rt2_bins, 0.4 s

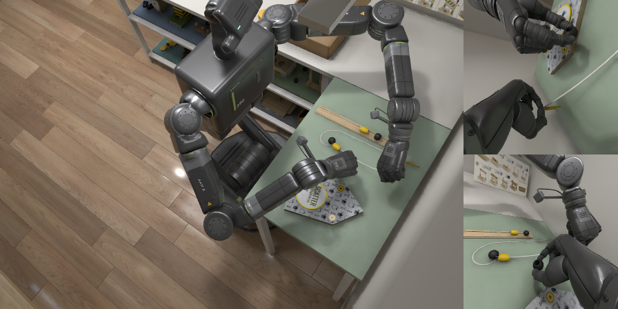R 439 45 76, -8 32 -94, 54 81 23, 11, tips 15 28 125, 15 63 126, 7 45 63, -10 42 56, -22 42 51. L 597 91 90, 56 -4 -83, 8 100 1, 0, tips 18 -39 107, 19 -52 108, 7 -45 63, -10 -42 56, -22 -42 51. Base. Camera 674 -471 1283, -40 23 -89, 73 66 -16

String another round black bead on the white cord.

0 195 104 112 154 190 96 255 128 128 128 128 128 128 128 128 128 128 128 128 128 128 128 130 128 132 127 118 131 255 128 128 128 128 128 128 128 128 128 128 128 128 128 128 128 128 128 128
